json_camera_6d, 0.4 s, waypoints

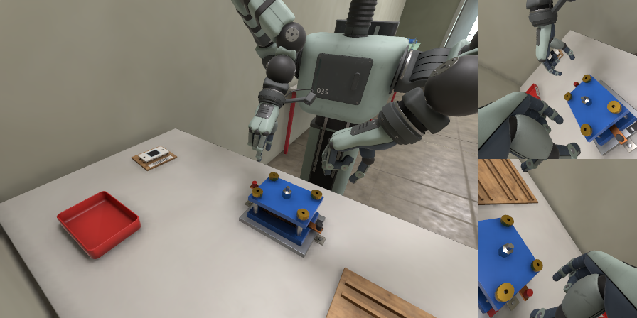R 61 -17 570, -3 84 55, -47 47 -75, 30, tips 13 9 105, 13 66 105, 5 37 62, -8 34 56. L 186 27 420, -2 83 55, 88 27 -38, 19, tips 13 -17 104, 14 -62 105, 5 -37 62, -9 -34 55. Base. Camera 1239, 2 -84 -54
{"right": {"position": [0.061, -0.017, 0.570], "rotation": [0.883, 0.279, -0.378, -0.469, 0.470, -0.748], "gripper": 0.030, "thumb": [0.013, 0.009, 0.105], "index": [0.013, 0.066, 0.105], "middle": [0.005, 0.037, 0.062], "ring": [-0.008, 0.034, 0.056]}, "left": {"position": [0.186, 0.027, 0.420], "rotation": [0.472, -0.478, 0.741, 0.882, 0.273, -0.385], "gripper": 0.019, "thumb": [0.013, -0.017, 0.104], "index": [0.014, -0.062, 0.105], "middle": [0.005, -0.037, 0.062], "ring": [-0.009, -0.034, 0.055]}, "base": [0.000, 0.000, 0.000]}

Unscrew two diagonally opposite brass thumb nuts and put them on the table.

{"right": {"position": [0.091, 0.023, 0.591], "rotation": [0.893, 0.261, -0.366, -0.449, 0.478, -0.755], "gripper": 0.028, "thumb": [0.013, 0.011, 0.105], "index": [0.013, 0.068, 0.105], "middle": [0.005, 0.037, 0.062], "ring": [-0.008, 0.034, 0.055]}, "left": {"position": [0.166, 0.049, 0.440], "rotation": [0.910, -0.215, 0.356, 0.415, 0.500, -0.760], "gripper": 0.028, "thumb": [0.012, -0.011, 0.105], "index": [0.013, -0.068, 0.106], "middle": [0.005, -0.037, 0.062], "ring": [-0.009, -0.034, 0.056]}, "base": [0.000, 0.000, 0.000]}
